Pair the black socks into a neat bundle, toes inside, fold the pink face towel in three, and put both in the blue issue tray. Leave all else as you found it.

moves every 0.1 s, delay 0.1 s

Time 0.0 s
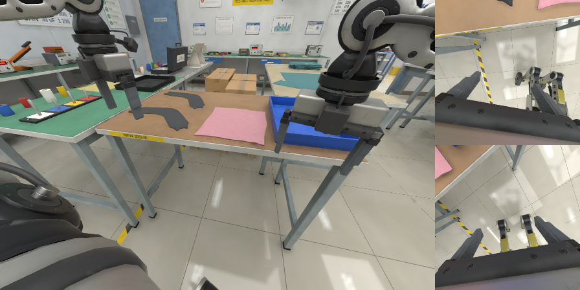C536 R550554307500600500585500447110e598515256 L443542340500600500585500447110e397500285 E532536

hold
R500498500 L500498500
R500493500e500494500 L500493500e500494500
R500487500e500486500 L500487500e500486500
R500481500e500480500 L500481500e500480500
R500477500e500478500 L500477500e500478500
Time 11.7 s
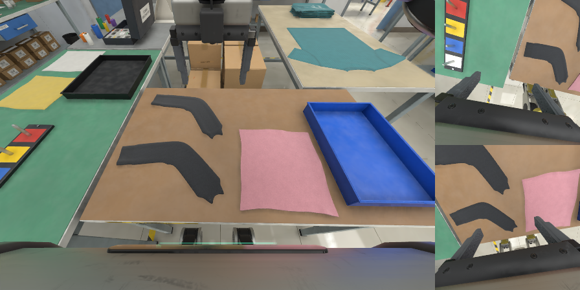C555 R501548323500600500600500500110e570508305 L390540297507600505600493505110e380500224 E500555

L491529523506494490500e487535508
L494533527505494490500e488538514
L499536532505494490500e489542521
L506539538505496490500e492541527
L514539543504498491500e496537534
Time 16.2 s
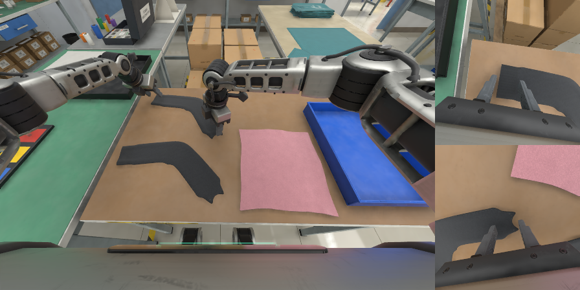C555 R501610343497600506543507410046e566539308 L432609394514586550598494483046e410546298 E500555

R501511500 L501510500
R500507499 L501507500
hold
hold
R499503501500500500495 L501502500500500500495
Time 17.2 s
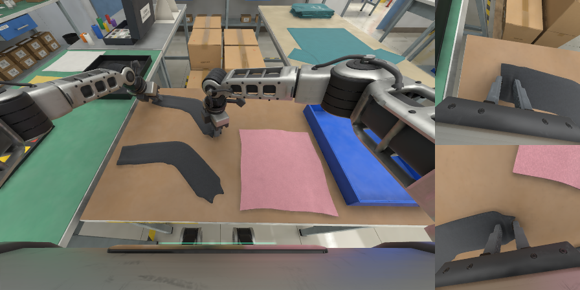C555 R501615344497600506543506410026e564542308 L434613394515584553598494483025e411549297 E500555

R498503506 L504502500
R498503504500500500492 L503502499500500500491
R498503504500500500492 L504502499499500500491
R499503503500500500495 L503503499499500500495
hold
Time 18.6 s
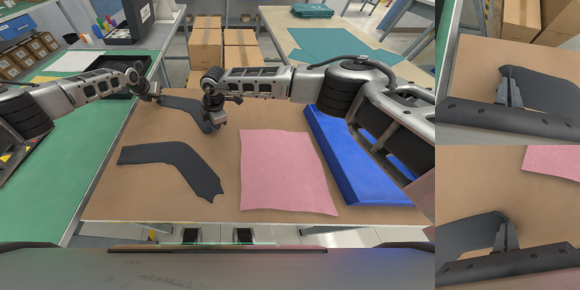C555 R499614347497600507543508410003e562542308 L436613394515584553598493483004e411549298 E500555

R500464489500498500500 L497466485497499500500
R500462483500498500500 L497464479495499499500
R501469475500497500500 L496471467491497499500e476478485
R502478467500495500500 L495480455488496499500e474480481
R503489461500494500500 L494489447486496499500e475487479
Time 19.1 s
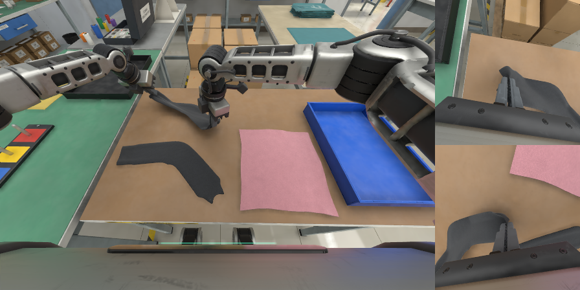C555 R500599339496600507546508411003e568534308 L435599384514587546599492486004e401540292 E500555

R503496458500494500500 L494496443484495499500e478491479
R503499457500493500500 L495499442484494499500e480492479
R503499457500493500500e509495499 L495500441484494500500e481492478
R504499457500494500500e507495498 L494500441484495500500e490496489
R503500457500494500500e504497499 L494500442484495500500e484497477
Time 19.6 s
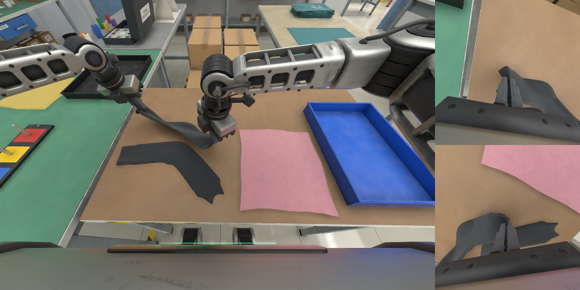C555 R501595317495600508556509417003e575530307 L432595354511597524599489498004e388534280 E500555

R502504459500494500500 L493504444486495500500e484499475
R500509462500495500500 L493509449488495501500e487499478
R497517468 L493517459491497501500
R494522474499498500500 L492522469495498500500
R492525478 L492525476
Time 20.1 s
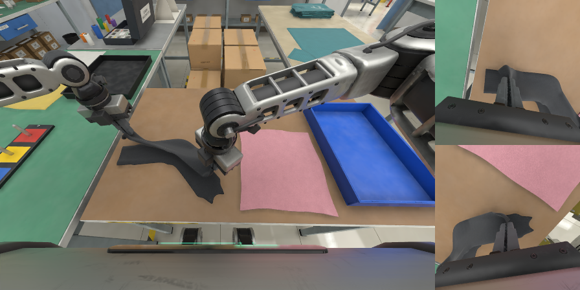C555 R502598298494599508563510423003e574532307 L429598329509600503599491508004e381534269 E500555

R492525481 L492525480
R494522484 L493523484
R496517488 L495518488
R497510493 L497510494
L499503498
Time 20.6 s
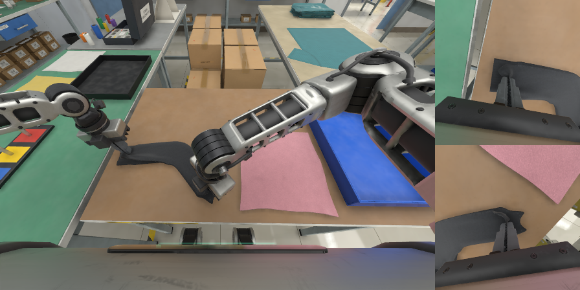C555 R498611287494600507564509423003e567540308 L425611317510600501599490509004e378536261 E500555

hold
hold
hold
R503498497500500500518 L495498500500500500516
R506496493500501500540 L491496500500501500540
R505496494500501500540 L491496501500501500538
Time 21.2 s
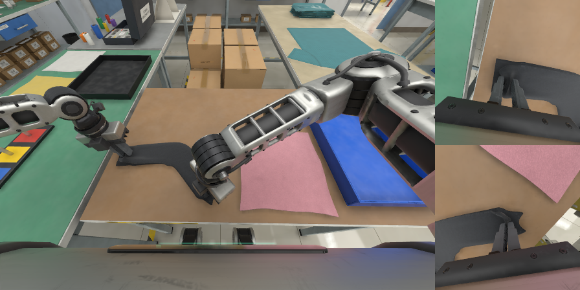C555 R498611285494600507563509423020e567541308 L423611317509600501599491509033e378536261 E500555

R503498497500500500521 L495498501
R501503499 L498503500
R501507499 L499507500
R500509499 L500510500
R500509500 L500510500
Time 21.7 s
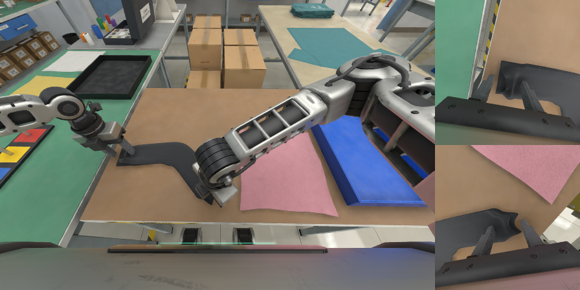C555 R500612284494600507563509423056e568541308 L421612317509600501599491508056e377536259 E500555

R500508500 L500507500
R500505500500500500494 L501504500500500500494
R498504502 L503504500
R496504505501500501487 L505504500500500500488
R494504507 L507504501
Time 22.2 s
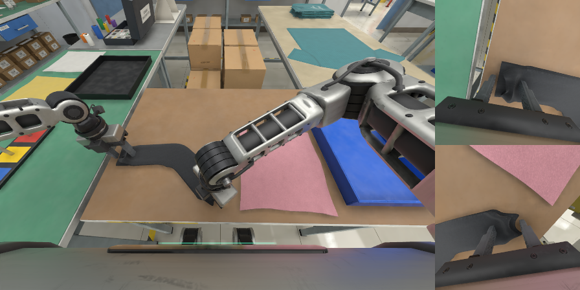C555 R499615284495600507563509423040e567543308 L421615317508600501599492509041e378537261 E500555

R495504506501500501489 L508503501500500499489
R494504508 L509503501
R495504506501500501490 L506503500500500499490
R494504508501501501500 L506504500
R496504505500501500490 L505504500499500500490
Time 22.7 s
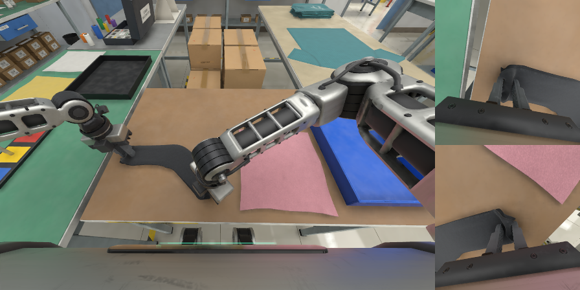C555 R497615287494599508563510423021e566543308 L425615318509600501599491509020e378538262 E500555

R497505505500500500490 L506504500499500500490
R498505504499500499495 L505505500499500500495
R498505504499500499495 L504505500500500500495
R499505503500500499495
R500505502500500500500
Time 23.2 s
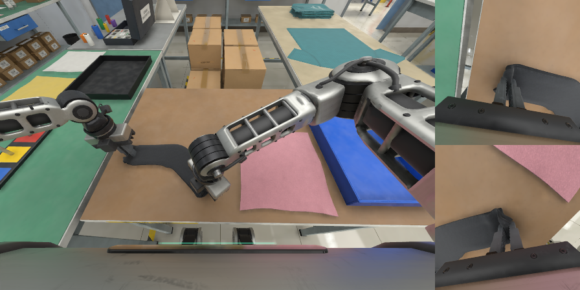C555 R496614289494599508563510423005e565542308 L427615318509600501599491508007e379538264 E500555

hold
hold
hold
R496494504499498499490 L500503499499500498500
R489482509498496499500 L500501499499500496500
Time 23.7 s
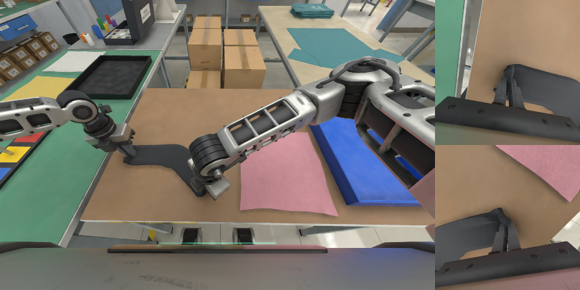C555 R496614289493599508563510423004e565542308 L427614318509600501599490508007e379538264 E500555

R481474515497492499500 L500499499500500495500
R476472519496489499500 L500497499501500495500
R469479524495485499500 L500495500501500496500
R464488528494481500500 L500495500500499496500
R463498529494480501500 L500496500500500496500
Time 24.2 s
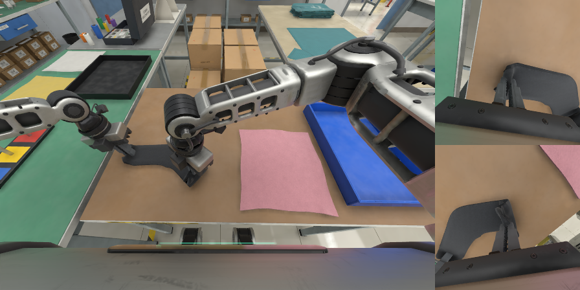C555 R483603298495600499577503437004e558536309 L427613317517599502598483508007e378537261 E500555

R466506527494482501500 L500497500500500497500
R472514523496486501500
R478519518497489501500
R484520513498492501500
R489517509499494501500
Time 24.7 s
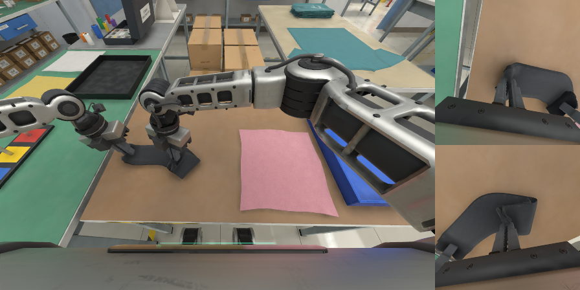C555 R468608310495599488591499459004e542541306 L427612317520598502597480509007e377537259 E500555

R494510505
hold
hold
hold
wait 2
R497498502501500502518
